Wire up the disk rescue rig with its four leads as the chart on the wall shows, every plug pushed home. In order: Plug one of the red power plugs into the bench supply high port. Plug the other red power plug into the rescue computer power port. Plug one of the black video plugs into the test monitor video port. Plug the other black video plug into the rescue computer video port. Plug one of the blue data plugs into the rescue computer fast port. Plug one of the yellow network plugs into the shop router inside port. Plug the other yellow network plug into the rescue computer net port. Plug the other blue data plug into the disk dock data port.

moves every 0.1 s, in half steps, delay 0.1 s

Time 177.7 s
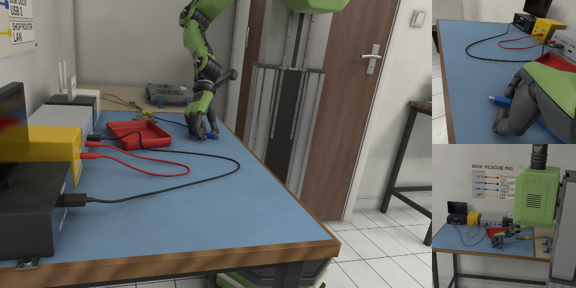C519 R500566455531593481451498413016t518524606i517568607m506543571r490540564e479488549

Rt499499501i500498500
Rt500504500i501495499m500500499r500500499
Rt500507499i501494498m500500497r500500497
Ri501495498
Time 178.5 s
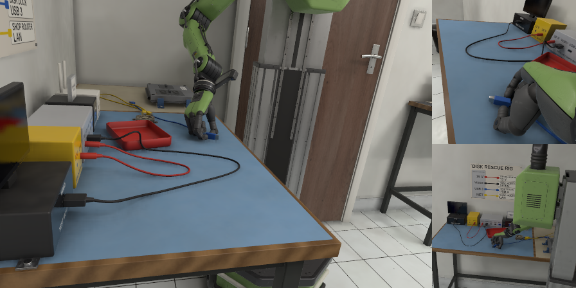C519 R500566455531593481451498413010t517529605i518565607m507543573r490540565e479488549

hold
R498494501500500500500t500502502i500497501
R493472503502500499500t500500501i500498499m500500499
R483452507504498498500t501504499i501495498m500500497r500500498
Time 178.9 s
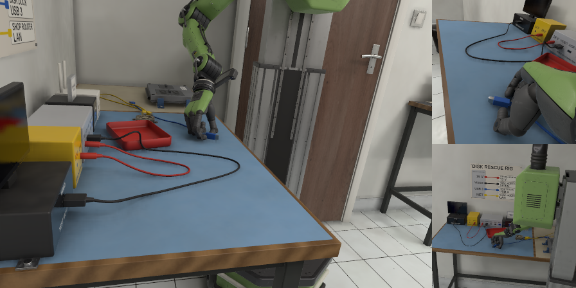C519 R500565456531593481451499413011t517528607i517565608m507543575r490540566e478487549

R468442517511498500500t501506497i501493497r500500497
R463446520515500500500t500502500i500499501m500500501r500500501
R472458516515500500500i500500501m500500502r500500501
R482474509512502502500t500497502i500502502r500500502
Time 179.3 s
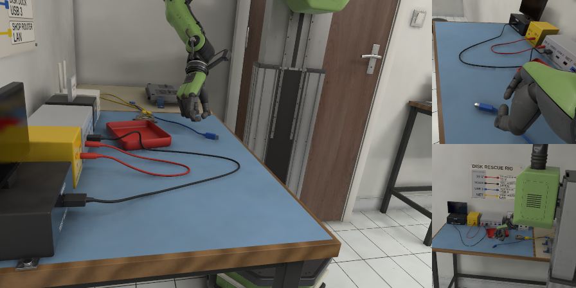C519 R494554459532594489452506413005t518532605i518561607m507543573r490540565e462469542

R491486506507502501500t500499500
Ri500501500
Rt500501500
hold
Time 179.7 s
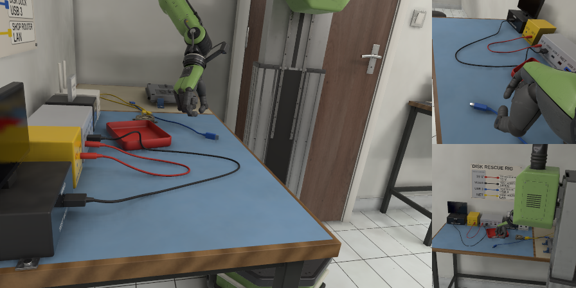C519 R492551460531595493451510414007t518531606i518563608m507543574r490540566e456459534

hold
R510510492492496501500
R518518482486490502500
R523522478484488502500
R526524474483488505500
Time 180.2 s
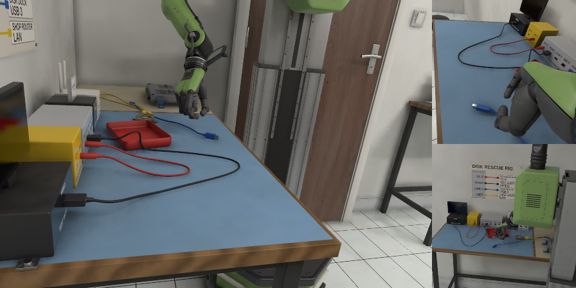C519 R494553458531594489454505412007t518531607i518563608m507543574r490540566e460465539

R527526472483488507500
R525526472486488508500
R517526482491494506500
R508524493
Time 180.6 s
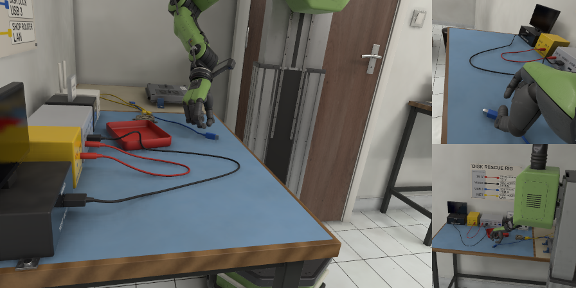C519 R499558453528594481462493408007t518531607i518563608m507543574r490540566e471481546

R501518497498500501500
R500512500
R500508506
R503506512502500499500
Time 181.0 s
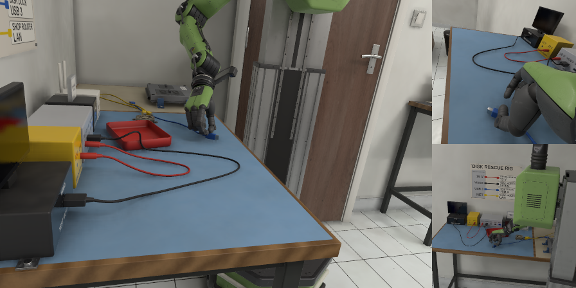C519 R500562452527594479463490408006t518532605i518563608m507543574r490540566e476486547

R503508514504500498500t499497502
R504510516
R503516518t499495503
R504520520502500499500
